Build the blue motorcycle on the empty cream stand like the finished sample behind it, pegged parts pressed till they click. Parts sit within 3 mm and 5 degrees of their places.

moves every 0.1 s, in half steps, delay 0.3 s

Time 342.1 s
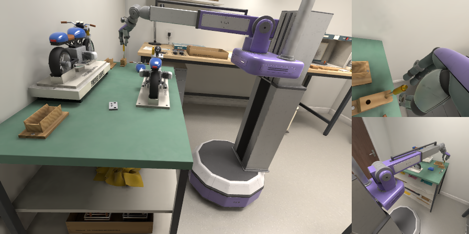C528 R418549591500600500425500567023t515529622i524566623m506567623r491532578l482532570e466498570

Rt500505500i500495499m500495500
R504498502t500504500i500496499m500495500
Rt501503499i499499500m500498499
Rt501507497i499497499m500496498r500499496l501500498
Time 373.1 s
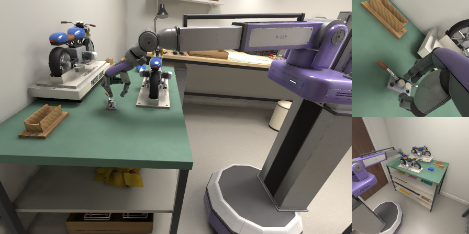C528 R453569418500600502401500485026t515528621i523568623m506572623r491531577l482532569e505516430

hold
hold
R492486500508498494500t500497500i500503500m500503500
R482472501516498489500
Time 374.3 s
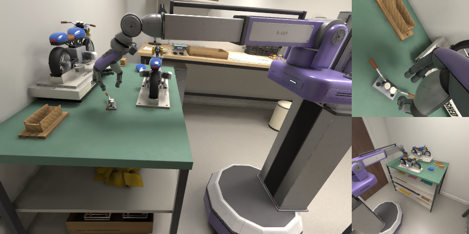C528 R446562419510597520406516469035t515523622i524573623m506573623r491531578l481532570e491506426

R502520494
R504544488
R504558488
R504556494
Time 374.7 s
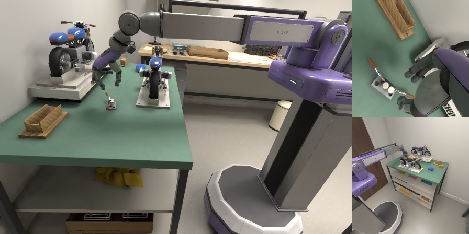C528 R446561419511597522407518469035t515523622i524573623m506573623r491531578l481532570e490506426

R506544500
R506532506t500502500i500499500m500498500
R504518506t500505500i500495500m500495500
hold
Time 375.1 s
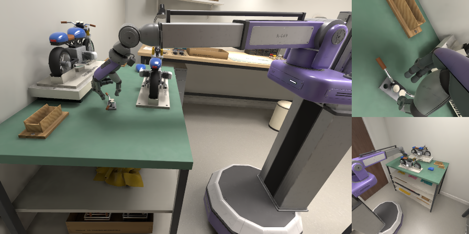C528 R446572417511597522407518469035t515523622i524573623m506573623r491531578l481532570e490515424

R502502502t500504500i500495500m500495500
Rt500504500i500495500m500495500
Ri500495500m500495500
R502496502t500504500i500495500m500495500
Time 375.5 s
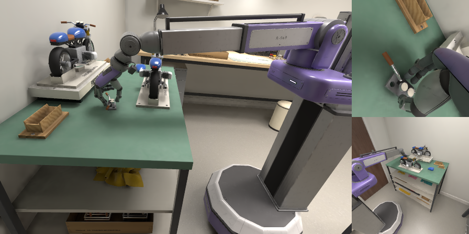C528 R447577418511597522407517469028t515526622i524569623m506569623r491531578l481532570e491519424

Rt500504500i500495499m500495500
Rt501500500i500499500m500499500
Rt501506498i499497500m500498499l501500499
Rt501512496i499495499m500496498r500499496l502499497
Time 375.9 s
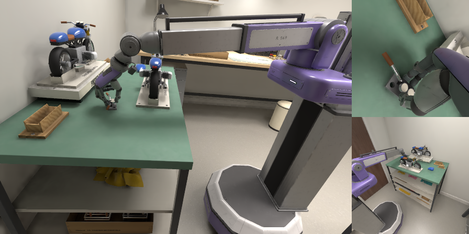C528 R447577418511597522407517469020t515529622i524564623m506564623r491531578l481532570e491519424

Rt501516494i499492498m500493497l502499496
Rt501514495r500499496
Rt501514495i499491498m499492497r500499496l502500496
Rr500499496l502500496
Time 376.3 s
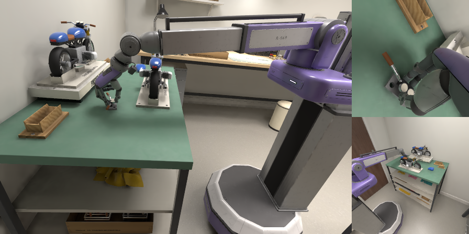C528 R447577418511597522407517469018t515530622i524563623m506563623r491531577l482532569e491519424

Rr500499496
R502488504t502514496r500499496l501499496
R502468504
R507446514504494498500r500499496l500499496
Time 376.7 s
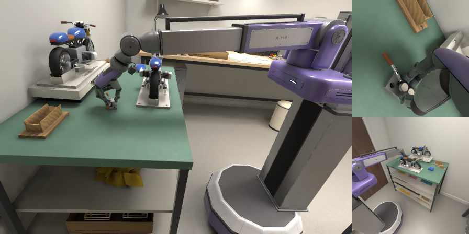C528 R447577418511597522407517469016t515531621i524563623m506562623r491530573l483531564e491519424

R511426528510484496500r500499496l500500497
R518414541514474491500
R522404553516468489500t502515495r500500496
R529402563515466487500
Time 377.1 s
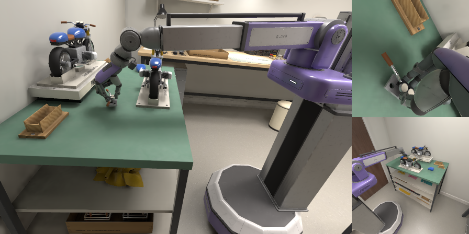C528 R447572419511597523407518467016t515531622i524562623m506562623r491529570l484530560e491514425

R533406569515464487500
R537412575515460485500
R541416576513458485500r500500497
R545422582511456486500
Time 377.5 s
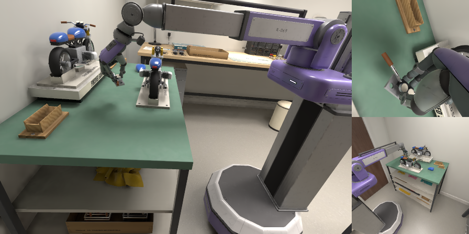C528 R451553429511593535417528451016t515531622i524562623m506562623r492528566l483531557e492497432

R550428588512454488500
R556436592512454494500
R558446594512456506500
R562456598510456512500
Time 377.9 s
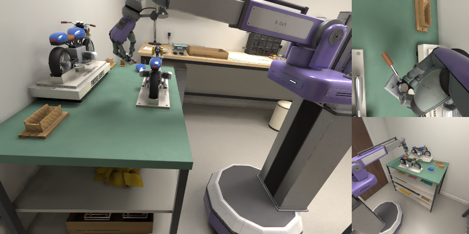C528 R459536445507588547438540433016t515531622i524562623m506562623r492528565l483531557e495482445

R564468601512458510500
R562480604510458500500
R558492604507456484500
R550502594505458474500
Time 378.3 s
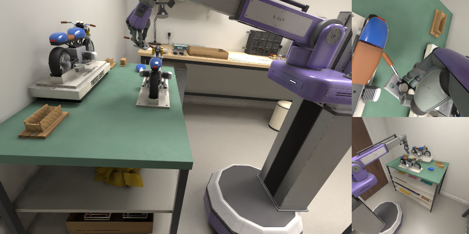C528 R470524465488584553462545420016t515531622i524562623m506562623r492528565l483531557e508473461

R539512580501466474500
R526522559499478480500
R512528538500490488500
R503524518
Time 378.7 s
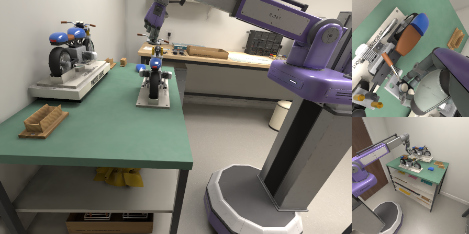C528 R481522485478583552491551414016t515531622i524562623m506562623r492528565l483531557e515470479

hold
hold
R502498500
hold
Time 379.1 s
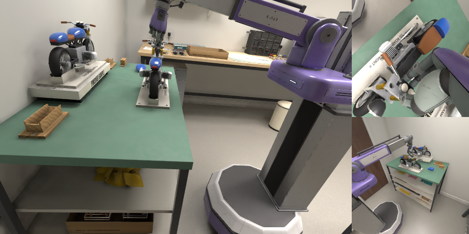C528 R484527494480585549505551414016t515531622i524562623m506562623r492528565l483531557e513474487

hold
hold
hold
R502498498
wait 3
R500500502502500500500
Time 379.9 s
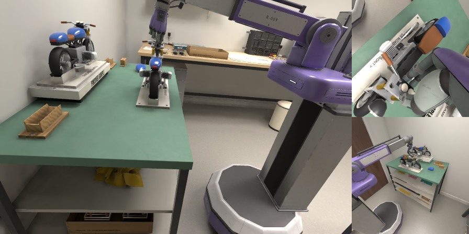C528 R484528494481585549505551414016t515531622i524562623m506562623r492528565l483531557e513474487

R500502502504500500500
R502504502
R502506502502500500500
R502506504
R502508504
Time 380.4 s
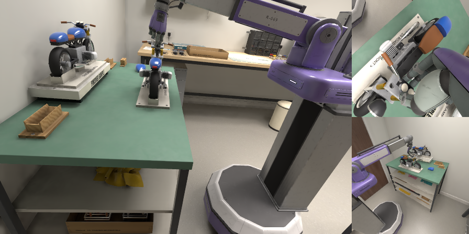C528 R484528494481584550505552415016t515531622i524562623m506562623r492528565l483531557e513475487

R502508506
R502508506
R502506504
R502506504
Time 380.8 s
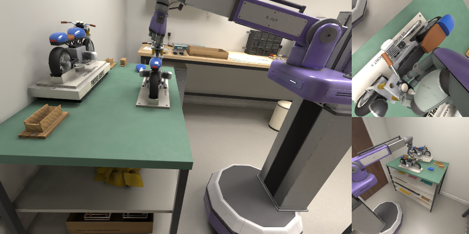C528 R484530494481584551505553415016t515531622i524562623m506562623r492528565l483531557e513476487

hold
hold
hold
Rt501508498i499496499m500496499r500500499l501500500
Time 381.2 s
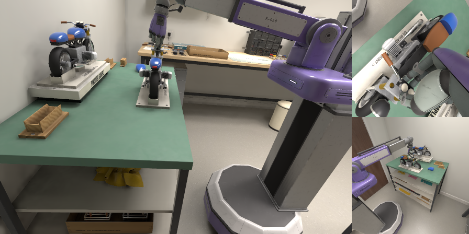C528 R484532495481584551505553415016t515531622i524562623m506562623r492528565l483531557e513478487

Rt499500500i500501500m500499500r500499500l501500500
Rt500499500m500501500r499500500l500500501
Rr500500499l500500501
Rt500499499i500501500m500501499r500501500
Rt500499500m500501500
Rt500495500i500505500m500505500
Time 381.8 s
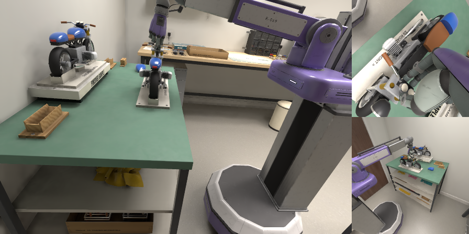C528 R484532495481584551505553415019t514529622i524564623m506563623r492528565l483531557e513478488

Rt500493500i500507500m500507500r500501504l500500502
Rt501495500i500506500r500501506l500500508
Rt501499500l500500506
Rr499502508l499501510
Rt500501500r499502506
Rr500501503
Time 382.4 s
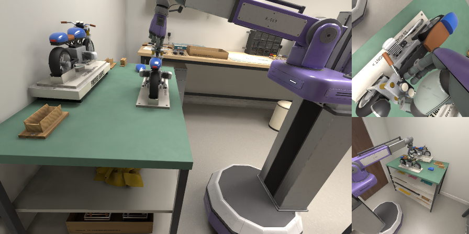C528 R484532495481584551505553415032t515523622i524570623m506570623r492529569l483530559e513478488

Rr500501502
Rr500500501l500501502
hold
hold
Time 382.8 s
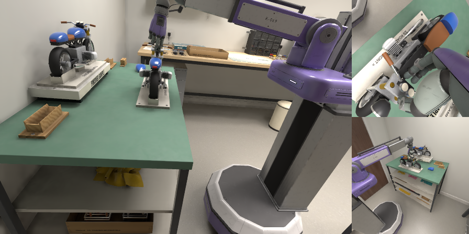C528 R484532495481584551505553415032t515524622i524571623m506571623r491531577l482531569e513478488

R504482492
R502464488500504502500t500498500i500502500m500502500
R494450496496514506500t500494500i500506500m500506500
R483448515490524512500t500491500i500509500m500509500
R470454541487534519500t500489500i500511500m500511500
R461466566485542521500t500488500i500511500m500511500
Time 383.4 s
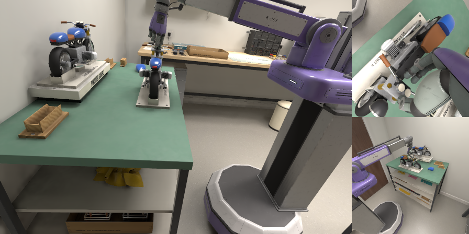C528 R484528494481584551504553415033t515524622i524571623m506571623r491531578l482532570e513475486

R455488586483548523500t500488500i500511500m500511500
R454510598481552521500t500488500i500511499m500511500
R454530604481556521500t500491500i500508499m500509500
R456546606483556519500
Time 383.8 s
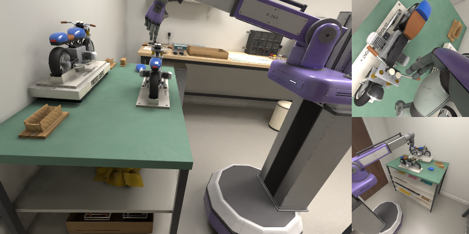C528 R478519501483586548479545413055t515513622i524583623m506583623r491531578l482532570e513468495

R462560602485556517500
R466568597485554517500
R468574595487554517500
R470580593487554515500
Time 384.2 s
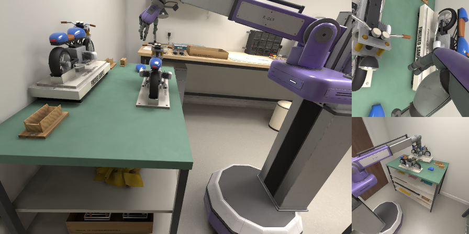C528 R468525521489590541441528424078t515501622i524594622m506594623r491531578l482532570e510474514

R474584587486552513500
R475586585488550512500
R477582575490546512500
R481574565492540512500
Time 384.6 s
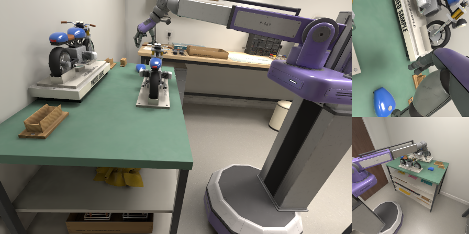C528 R461540541495594534414513450080t515500622i524594622m506595623r491531578l482532570e508489529

R488556547494530510500
R493538532496520506500
R499518516
R500506504500504502500
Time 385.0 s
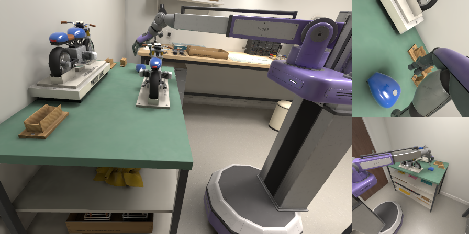C528 R455557557497596527402503480080t515500622i524594622m506595623r491531578l482532570e505505539

hold
R502498498
hold
hold
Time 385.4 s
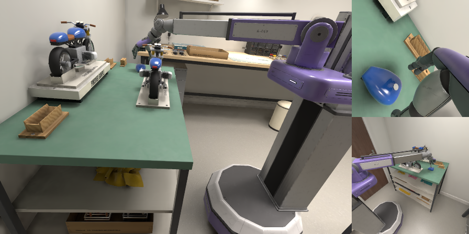C528 R454562561497597525401500489080t515500622i524594622m506595623r491531578l482532570e505511542

R496522490
R491548484
R492560488500500498500
R494554500
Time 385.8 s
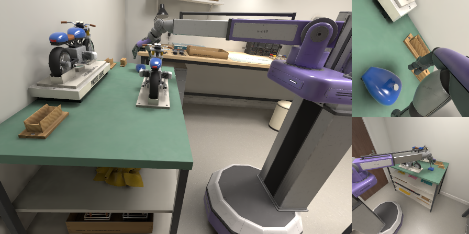C528 R454562561497597526401499490080t515500622i524594622m506595623r491531578l482532570e505511542

R498546506
R500538508t500502500i500498500m500498500
R502522506t500505500i500495501m500495500
R502508502i500496501
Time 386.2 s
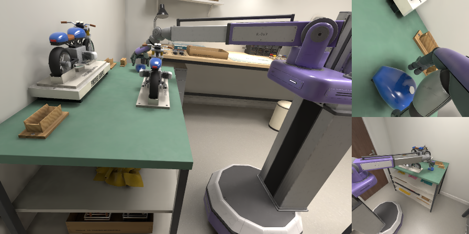C528 R452574559498597526401501490080t515500622i524594622m506595623r491531578l482532570e503520540

Rt500504500i500496501m500495500
Rt500503500i500494500m500495500
R502498500t500503500i500495500m500495500
Rt500503500i500496500m500495500
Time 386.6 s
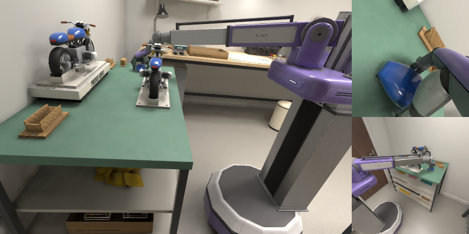C528 R452579560498597526401500490071t515504622i524590623m506591623r491531578l482532570e502525542

Rt500498500i499500500m500495500
Rt500502500i500497500m500499500
Rt500508500i500494500m500497499r500499497l501500499
Rt500516499i500491500m500495499r500499496l502499496
Rt500516499i499492500m500493499r500499496
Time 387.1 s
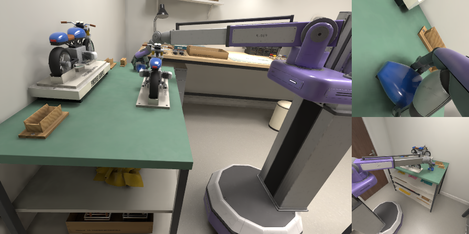C528 R452579560498597526401500490065t515506622i524586623m506586623r491531578l482532570e502525542

Rt501517498i499490500m500491499r500499496l502499496
Rr500499496l502500496
Rr500499496l501499496
Ri499489500r500499496l501499496
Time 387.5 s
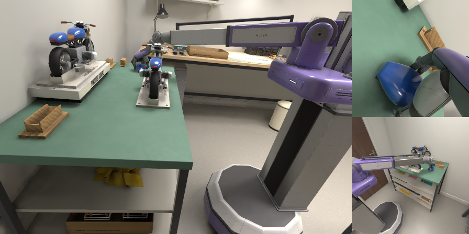C528 R452579560498597526401500490062t515508622i524584623m506585623r491530575l483531567e502525542

R502486498r500499496l500499496
R502466498
R504440492500500502500m500491499r500499496
R507418480496500504500r500499496l500501499
R511402466494502506500
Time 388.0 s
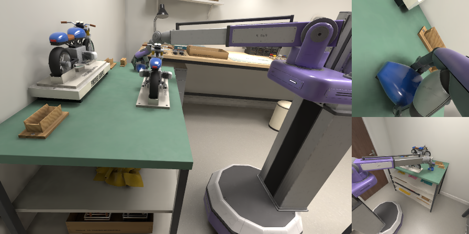C528 R452578560498597526401500490061t515508622i524584623m506585623r492529570l484530561e502525542

R516392451494502506500
R522392439494502506500r500500497l501501499
R525396429492502504500
R529404423494502504500
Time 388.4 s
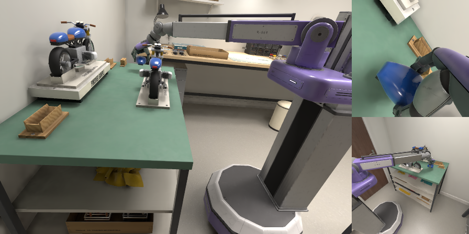C528 R453563557496597524401498490061t515508622i524583623m506585623r492528567l483530558e505512539

R531410415494502504500
R534418409
R536424404496502502500
R538432400
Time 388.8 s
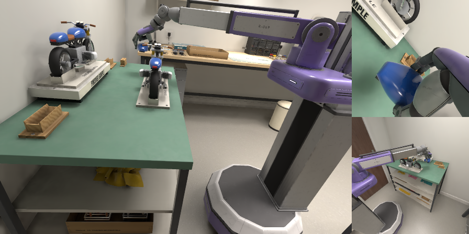C528 R458542542492598520401494492061t515508622i524583623m506585623r492528565l484531557e512494527

R540440396498504500500
R544448392
R546460390500502498500
R548476390502502496500
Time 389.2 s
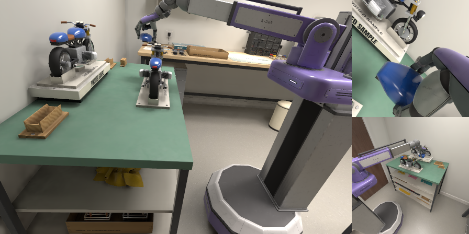C528 R465526523491598518401492493061t515508622i524583623m506585623r492528565l484531556e521482510

R546494392506502494500
R542516408506502494500
R535534429506502492500
R526546453506502492500
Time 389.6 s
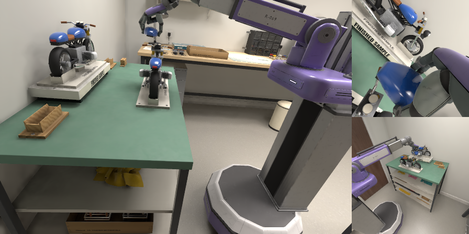C528 R474518500492598519400493496061t515508622i524583623m506585623r492528565l484531556e530475489

R519550473506500494500
R512548490506500496500
R508546500504500496500
R504542502
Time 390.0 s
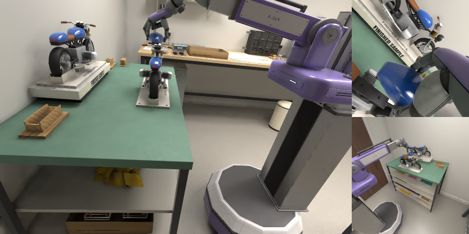C528 R482524485497597524400498497061t515508622i524583623m506585623r492528565l484531556e536479474

R502540504
R502530502
hold
hold
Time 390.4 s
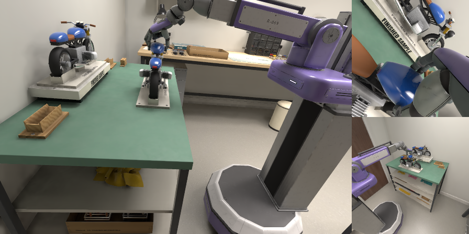C528 R484534483500596526400501497061t515508622i524583623m506585623r492528565l484531556e536487472

hold
R500500502
R500502502496498500500
R500504502
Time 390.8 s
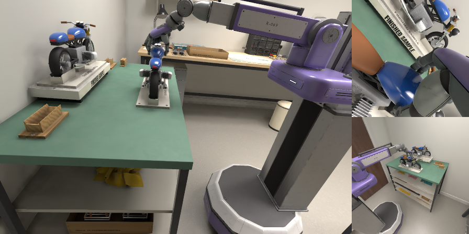C528 R484538484500596526400501497061t515508622i524583623m506585623r492528565l484531556e537490472

R502506502
R502508502
R502508500
R502508500
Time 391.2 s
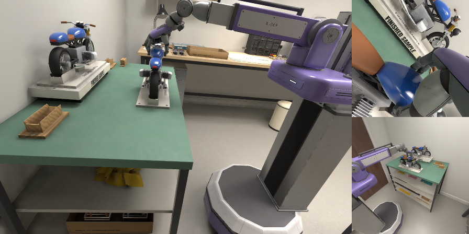C528 R484539484500597525400501496061t515508622i524583623m506585623r492528565l484531556e536491473

R502506500
hold
hold
Rt501508499i499495500m500496500
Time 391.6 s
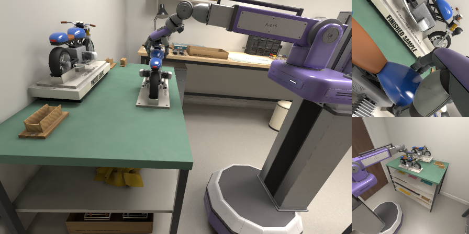C528 R484541484500597525400501496061t515508622i524583623m506585623r492528565l484531556e536492473

Rt501500500i499500500m500499500r500500499
Rt500499500i500501500m500501500r500500499
R500502502500500502500t500499500r499500500
Rt500499500i500501500m500501500r499500500
Rt500499500i500501500m500501500r500500499
Rt500495500i500505500m500505500r500500501l500500501
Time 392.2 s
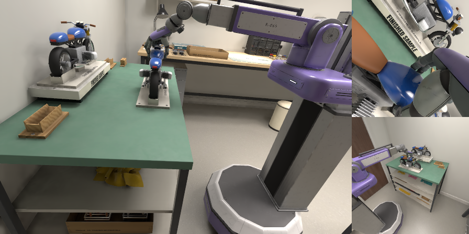C528 R484541484500597525400501496064t515507622i524585623m506586623r492528565l484531556e536493473

Rt500493499i500508499m500506500r500502505l499500502
Rt500496499i500506499r500501506l499500508
Rt500499500r500500506l500499508
Rr500502508l500501508
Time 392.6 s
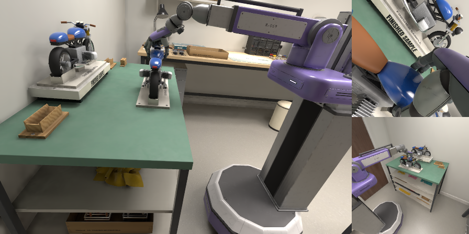C528 R484542484499597525400500496067t515505622i524587623m506588623r492528566l484531556e537493473

Rt500501500r499502505l499502505
R502488498r499502504l499502504
R502470494l500501504
R504454490t500503500i500490501m500496500l500500504
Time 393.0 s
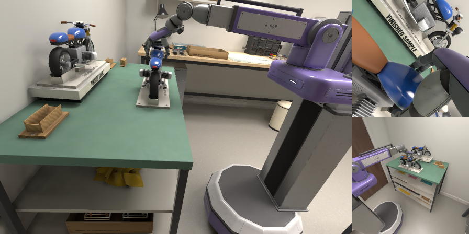C528 R484542484499597525400500496077t515501622i524593622m506592623r492529573l483531564e537493473

R504448488t500506500m500495500
R510452492496502502500t500509500m500495500
R518464497492502504500t500505500m500495500
R524476501492502504500m500495500
